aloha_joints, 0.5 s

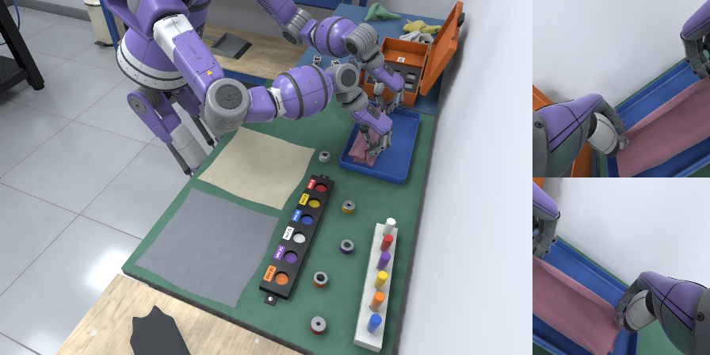R joints 81 29 -67 87 28 -68 57, 619 -96 57, 5 0 -100, 100 0 5, 0, tips 15 43 123, 20 56 125, 4 56 124, -12 52 122. L joints 63 16 -36 87 11 -76 35, 618 94 55, 5 0 -100, -100 0 -5, 2, tips 16 -41 122, 21 -57 125, 4 -57 124, -12 -53 122. Torso joints 437. Base. Camera 649 -899 731, -27 63 -73, 92 39 0
[1.096, 0.273, -0.636, 1.519, 0.199, -1.324, 0.611, 0.02, 0.016, -0.041, 0.122, 0.021, -0.057, 0.125, 0.004, -0.057, 0.124, -0.012, -0.053, 0.122, 1.411, 0.504, -1.173, 1.516, 0.483, -1.194, 0.995, 0.00, 0.015, 0.043, 0.123, 0.020, 0.056, 0.125, 0.004, 0.056, 0.124, -0.012, 0.052, 0.122, 0.437, 0.000, 0.000, 0.000]

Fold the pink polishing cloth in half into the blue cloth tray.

[1.166, 0.227, -0.634, 1.345, 0.221, -1.257, 0.567, 0.00, 0.016, -0.046, 0.121, 0.021, -0.053, 0.123, 0.004, -0.055, 0.124, -0.012, -0.054, 0.122, 1.433, 0.447, -1.166, 1.365, 0.517, -1.128, 0.928, 0.00, 0.016, 0.048, 0.121, 0.020, 0.051, 0.123, 0.004, 0.055, 0.124, -0.012, 0.053, 0.122, 0.437, 0.000, 0.000, 0.000]
